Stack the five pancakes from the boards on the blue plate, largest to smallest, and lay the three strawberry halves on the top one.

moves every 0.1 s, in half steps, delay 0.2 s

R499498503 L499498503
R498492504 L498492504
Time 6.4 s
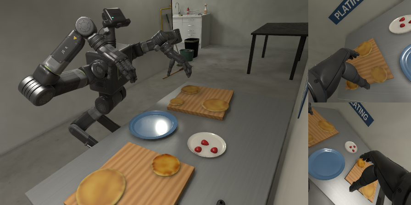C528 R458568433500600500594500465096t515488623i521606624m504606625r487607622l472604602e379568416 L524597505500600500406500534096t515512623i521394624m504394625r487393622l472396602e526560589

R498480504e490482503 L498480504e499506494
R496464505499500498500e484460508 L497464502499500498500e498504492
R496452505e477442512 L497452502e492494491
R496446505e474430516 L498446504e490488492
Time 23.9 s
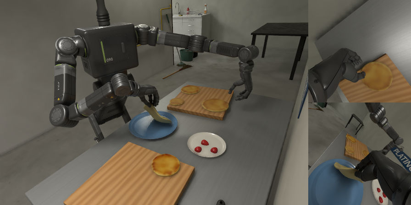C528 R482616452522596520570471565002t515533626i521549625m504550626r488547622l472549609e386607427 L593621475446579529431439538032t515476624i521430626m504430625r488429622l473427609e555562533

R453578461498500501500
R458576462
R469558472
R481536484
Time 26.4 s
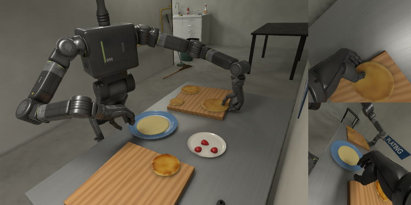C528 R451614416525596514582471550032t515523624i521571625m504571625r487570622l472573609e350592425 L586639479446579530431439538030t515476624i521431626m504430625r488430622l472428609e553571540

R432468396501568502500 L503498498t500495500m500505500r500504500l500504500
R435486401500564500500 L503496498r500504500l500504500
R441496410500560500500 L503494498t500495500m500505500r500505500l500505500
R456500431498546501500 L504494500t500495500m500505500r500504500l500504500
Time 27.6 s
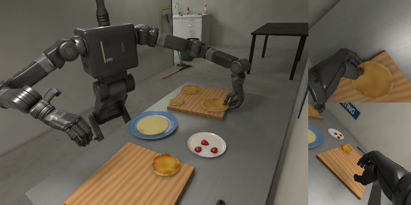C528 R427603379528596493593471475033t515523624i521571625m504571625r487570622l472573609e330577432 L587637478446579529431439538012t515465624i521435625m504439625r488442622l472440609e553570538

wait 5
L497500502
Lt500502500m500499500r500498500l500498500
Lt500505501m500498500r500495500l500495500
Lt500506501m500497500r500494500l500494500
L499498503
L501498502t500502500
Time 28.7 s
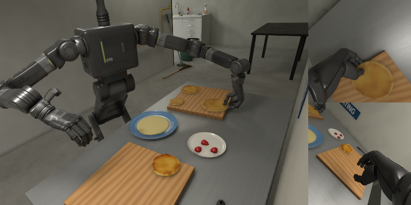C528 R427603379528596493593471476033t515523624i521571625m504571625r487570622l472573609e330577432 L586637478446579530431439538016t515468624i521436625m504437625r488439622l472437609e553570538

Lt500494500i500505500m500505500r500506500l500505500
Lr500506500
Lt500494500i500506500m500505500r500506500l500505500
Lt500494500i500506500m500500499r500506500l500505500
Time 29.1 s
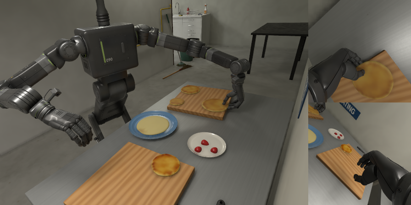C528 R427603379528596493593471476033t515523624i521571625m504571625r487570622l472573609e330577432 L587637478446579529431439538013t515466625i521439626m504438626r488440622l472438609e553570538

Lt500495500i500506500r500506500l500505500
Lt500494499i500507499r500506499l501505500
Lt500493500i500509499r500506499l501506500
Lt500493499i500504499r500506500l500505500
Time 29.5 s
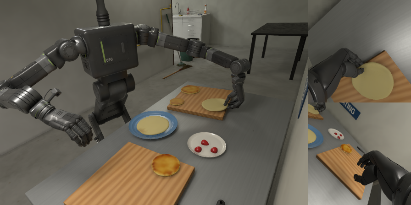C528 R427603379528596493593471476033t515523624i521571625m504571625r487570622l472573609e330577432 L587637478446579529431439538006t515461625i521443627m504438625r487447622l472444609e553570538

Lt500493499i500503498l500505500
Lt501494498i499507498r500500499l500501500
Lt501495498m500501500r500499499
hold
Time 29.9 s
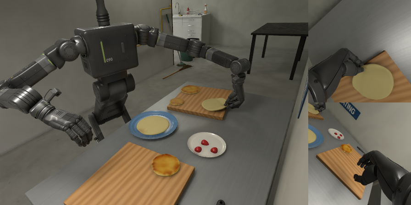C528 R427603379528596493593471476033t515523624i521571625m504571625r487570622l472573609e330577432 L587637478446579529430439538003t514459626i521444627m504438625r487452622l472449609e553570538

Ll500499500
Li500507498
hold
L496494505
L491482508
L485466509
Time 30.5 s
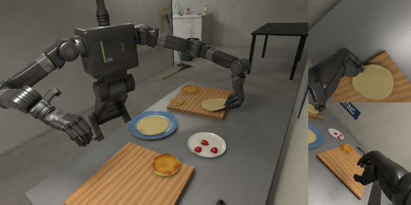C528 R427603379528596493593471476033t515523624i521571625m504571625r487570622l472573609e330577432 L587637478446579529430439538003t514460625i522445627m504439625r487450621l472448609e554570539

L479448512e510476532
L479438512499500503500e510470529
L481430514
L481432511
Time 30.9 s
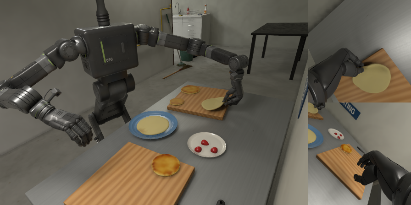C528 R427603379528596493593471476033t515523624i521571625m504571625r487570622l472573609e330577432 L584629480446579529431439538003t514461625i522446627m504439625r487450621l472448609e555566545

L485438509
L488452507
L494474506
L498490501
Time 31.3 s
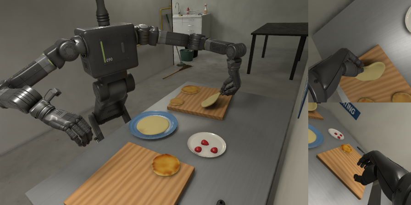C528 R427603379528596493593471476033t515523624i521571625m504571625r487570622l472573609e330577432 L580615482446579529431438538003t514461625i522447627m504439625r487450621l472448609e556561549

hold
hold
hold
hold
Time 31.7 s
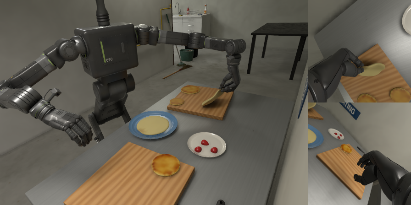C528 R427603379528596493593471476033t515523624i521571625m504571625r487570622l472573609e330577432 L580613482445578529431438538003t514461625i522447627m504439625r487450621l472448609e557561549

L501498502
hold
L502498499
hold
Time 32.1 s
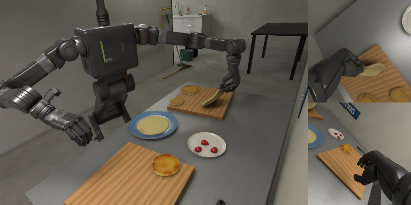C528 R427603379528596493593471476033t515523624i521571625m504571625r487570622l472573609e330577432 L580613482445578529431438538003t514461625i522447627m504439625r487450621l472448609e557561549

hold
L495480503
L489458505
L474426507499502498500
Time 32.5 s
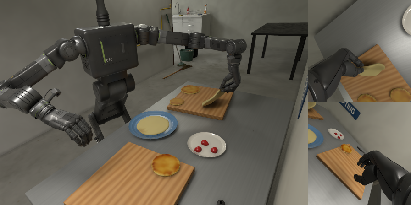C528 R427603379528596493593471476033t515523624i521571625m504571625r487570622l472573609e330577432 L580612482445578529431438538003t514461625i522447627m504439625r487450621l472448609e557560549

L456406505499504498500
L440420501498508497500
L424448495497510495500
L407474489497512495500e500492512
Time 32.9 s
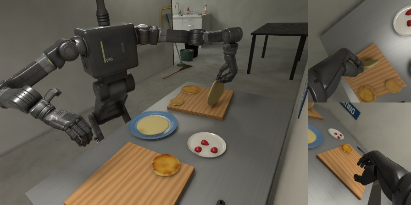C528 R427603379528596493593471476033t515523624i521571625m504571625r487570622l472573609e330577432 L571596483448580530431440541003t514461625i522447627m504438625r487450621l472448609e557556553

L392490484497516495500
L376498481496518493500
L366500480495518491500
L361498479493520492500
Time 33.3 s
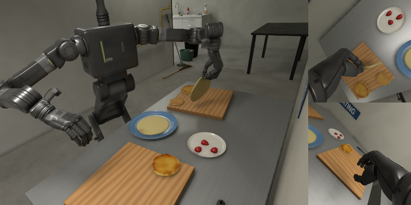C528 R427603379528596493593471476033t515523624i521571625m504571625r487570622l472573609e330577432 L549593480456583533433445550003t514461625i522447627m504438625r487450621l472448609e557556554

L364498480494520494500
L362498481494520494500e498496431
L361498479491520494500e494482417
L365498479491518494500e491468407
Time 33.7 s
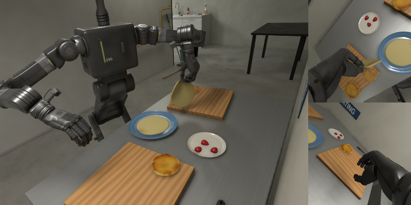C528 R427603379528596493593471476033t515523624i521571625m504571625r487570622l472573609e330577432 L519593476467588535438452562003t514461625i522447627m504438625r487450621l472448609e557557542

L366498480492518495500e477470392
L380498484492518495500e469468395
L396500486493516497500e466466406
L419512490496512498500e468486424
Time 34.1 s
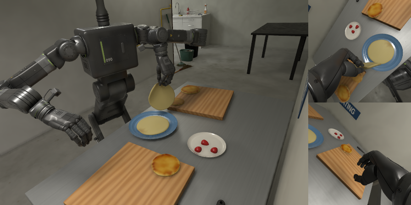C528 R427603379528596493593471476033t515523624i521571625m504571625r487570622l472573609e330577432 L491593471476591533445459573003t514461625i522447626m504438625r487450621l472448609e552550520

L441524491496508498500e472508442
L469542484497506499500e478524464
L496552470
L519560451498502501500
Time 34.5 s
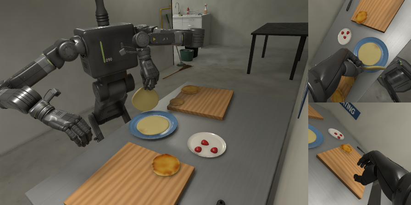C528 R427603379528596493593471476033t515523624i521571625m504571625r487570622l472573609e330577432 L478599468480593533450462578003t514461625i522447626m504438625r487450621l472448609e546550507

L535560439
L543564439
L542570442
L537576445
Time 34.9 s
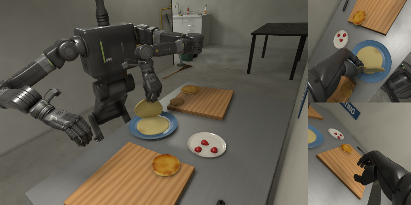C528 R427603379528596493593471476033t515523624i521571625m504571625r487570622l472573609e330577432 L483612456480592533451462578003t514461625i522447626m504438625r487450621l472448609e545558507

L533578450
L531578455
L527572460
L520556471
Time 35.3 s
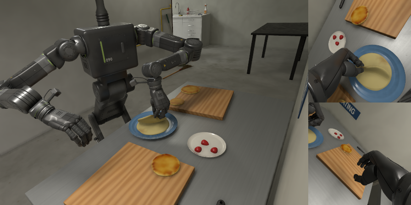C528 R427603379528596493593471476033t515523624i521571625m504571625r487570622l472573609e330577432 L490629445480592533451462578003t514461625i522447626m504438625r487450621l472448609e543566506

L513534483
L508516493t502497499i499502499r500497500l500497500
L503502498t501502499i499496499r500491501l500493500
L503498501t501506499i500491500r500488501l500490500
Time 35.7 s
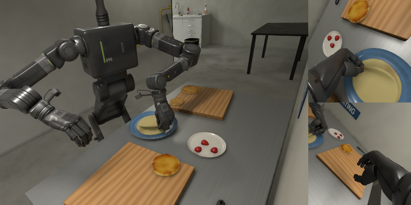C528 R427603379528596493593471476033t515523624i521571625m504571625r487570622l472573609e330577432 L493638440480592532451462578004t514462625i521447626m504438625r487450621l472447609e540571505

Lt501506499i500489500r500490500
Lt501505499i500493499r500492500l500495500
Lt501503500i500499499r500494500
Lt501502500
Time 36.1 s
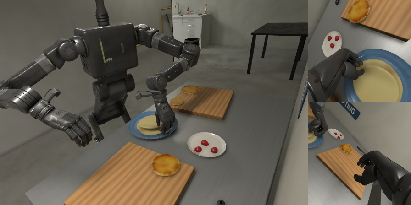C528 R427603379528596493593471476033t515523624i521571625m504571625r487570622l472573609e330577432 L493638440480593532451462578015t515468624i521437626m504438625r487439621l472437609e540571505

hold
Lr500497501
Lt500499500r500502501l500504500
Lt500498500r500506501l500505500
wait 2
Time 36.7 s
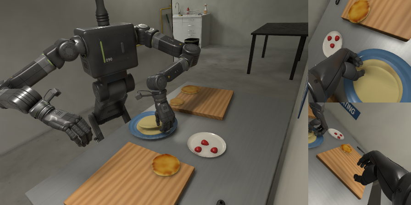C528 R427603379528596493593471476033t515523624i521571625m504571625r487570622l472573609e330577432 L494638440480593532451462578016t515469624i521439625m504438625r488439621l472439609e540571505

Lr500501500
hold
L503498501
L507498496t500501500i500499500m500499500r500496500l500497500
L512490486t500502500i500498500m500498500r500493500l500493500
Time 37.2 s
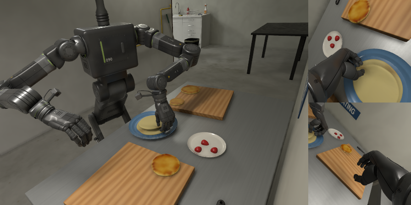C528 R427603379528596493593471476033t515523624i521571625m504571625r487570622l472573609e330577432 L494638440480593532451462578014t515467624i521439625m504438625r488444621l472441609e540571505

L516474476t500503500r500492500l500493500
L519452470t500506500i500495500m500495499r500489500l500492500
L521430469t500508500i500493500m500493500r500490500l500492500
L517422474t500506500r500494500
